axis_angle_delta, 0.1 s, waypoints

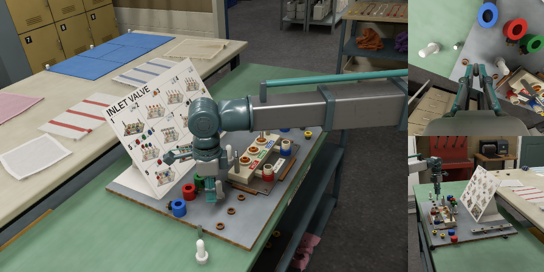R 670 389 99, 0 0 -100, 51 -86 0, 11. Camera 289 938 709, 48 -69 -54, -85 -52 -9

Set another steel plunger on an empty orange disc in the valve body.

position: 0.4 -7.4 5.2; rotation: -0.02 0.04 -1.00 10.9; gripper: 0.8
